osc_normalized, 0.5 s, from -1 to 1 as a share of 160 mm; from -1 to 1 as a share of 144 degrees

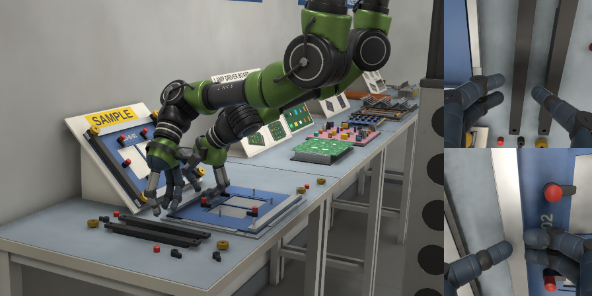R 461 19 17, 17 1 -99, -99 0 -17, 11, tips 0 -14 128, 12 13 129, -12 13 130. L 439 239 52, 0 1 -100, 2 100 1, 31, tips 0 24 145, 12 -23 146, -12 -23 146. Base. Camera -228 1308 468, 43 -88 -22, -89 -45 3

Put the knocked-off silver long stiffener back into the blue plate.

[0.000, 0.002, -0.061, 0.000, 0.000, 0.000, 1.00, 0.000, 0.000, 0.000, 0.000, 0.000, 0.000, 0.000, 0.000, 0.000, 0.000, 0.000, 0.000, 0.000, 0.000, 0.000, 0.51, 0.000, 0.000, 0.000, 0.000, 0.000, 0.000, 0.000, 0.000, 0.000, 0.000, 0.000, 0.000]
